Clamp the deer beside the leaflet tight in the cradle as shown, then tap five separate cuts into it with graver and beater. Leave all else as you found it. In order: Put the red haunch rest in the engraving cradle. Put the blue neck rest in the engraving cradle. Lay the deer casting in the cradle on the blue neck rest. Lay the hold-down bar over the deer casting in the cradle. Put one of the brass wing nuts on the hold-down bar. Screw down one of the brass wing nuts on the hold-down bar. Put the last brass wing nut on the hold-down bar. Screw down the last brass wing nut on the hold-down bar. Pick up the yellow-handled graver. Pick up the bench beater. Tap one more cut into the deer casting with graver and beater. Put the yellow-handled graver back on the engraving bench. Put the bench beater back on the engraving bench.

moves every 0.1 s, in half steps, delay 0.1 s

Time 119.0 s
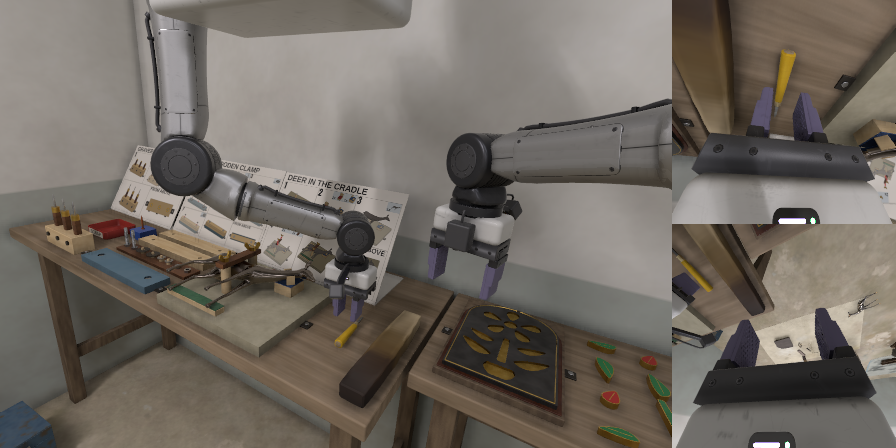C518 R551558368500600500572500431070e580488296 L513601412500600500412500547028e437526408

hold
hold
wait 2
L503516506
L507534513500502500500
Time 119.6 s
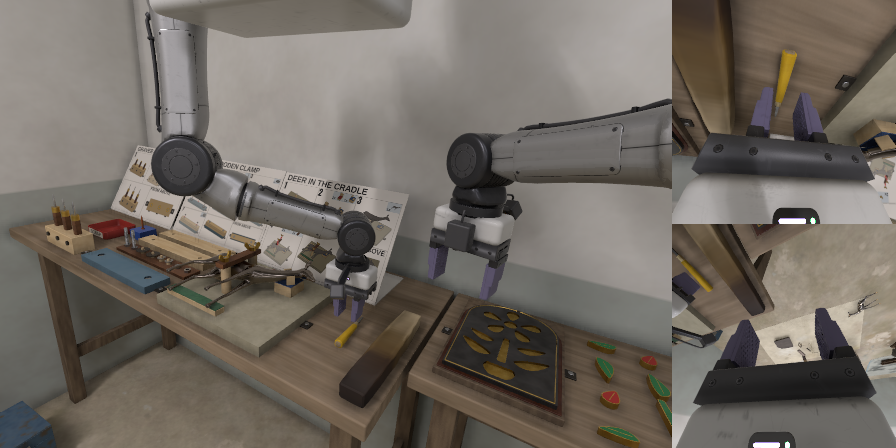C518 R551558368500600500572500431070e580488296 L513602412500600500412500547028e437526408

L510548517500504500500
L508550515
L505546509
L502534504
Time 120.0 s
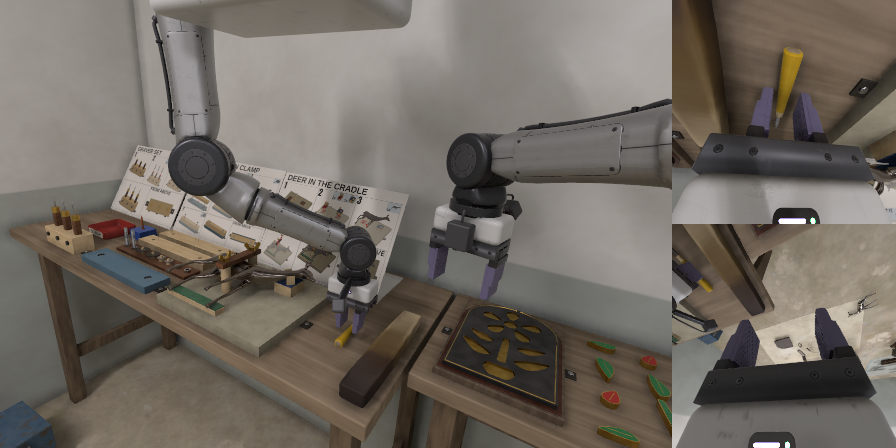C518 R551558368500600500572500431070e580488296 L515613415500600500412500548028e444526411

L500520500
hold
hold
L500498502500502500472
L500500500
